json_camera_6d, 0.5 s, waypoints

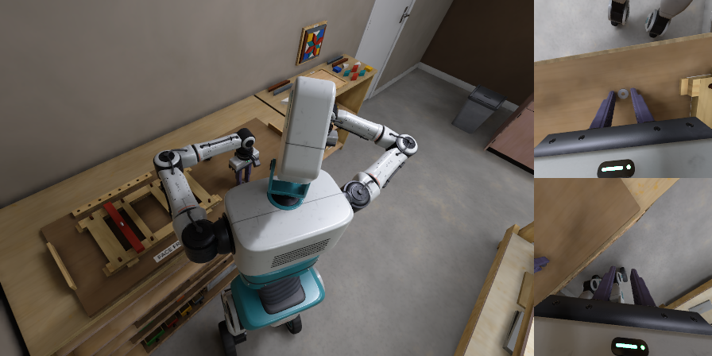R 197 -74 1182, -11 64 76, 99 12 4, 35. L -109 14 1226, -10 64 76, -71 49 -51, 37. Base. Camera 984, 11 -64 -76
{"right": {"position": [0.197, -0.074, 1.182], "rotation": [0.064, -0.757, 0.650, 0.992, 0.119, 0.040], "gripper": 0.035}, "left": {"position": [-0.109, 0.014, 1.226], "rotation": [0.699, 0.590, -0.405, -0.708, 0.487, -0.512], "gripper": 0.037}, "base": [0.000, 0.000, 0.000]}

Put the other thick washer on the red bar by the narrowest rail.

{"right": {"position": [0.197, -0.074, 1.182], "rotation": [0.064, -0.757, 0.650, 0.992, 0.119, 0.040], "gripper": 0.035}, "left": {"position": [-0.109, 0.016, 1.227], "rotation": [0.705, 0.586, -0.400, -0.702, 0.492, -0.515], "gripper": 0.000}, "base": [0.000, 0.000, 0.000]}
